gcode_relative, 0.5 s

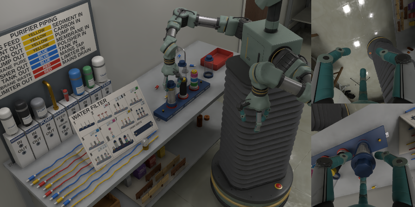R 511 -156 970, -1 1 -100, 93 -36 -1, 63, tips 0 -39 146, 35 20 146, -34 20 146. L 346 434 1121, 1 0 -100, 64 -77 1, 69, tips 0 43 147, 37 -21 147, -37 -21 147. Base. Camera 972 1310 2017, -19 -77 -60, -96 29 -6

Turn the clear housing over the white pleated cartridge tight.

T1 G91 G1 X-0.2 Y0.3 Z0.0 A0.0 B0.0 C0.0 S47.0
T1 M100 (thumb) 0.0 8.5 -2.0
T1 M100 (index) -12.7 -6.5 -3.0
T1 M100 (middle) 11.3 -7.5 -3.0
T2 G91 G1 X0.0 Y0.0 Z0.0 A0.0 B0.0 C0.0 S69.9
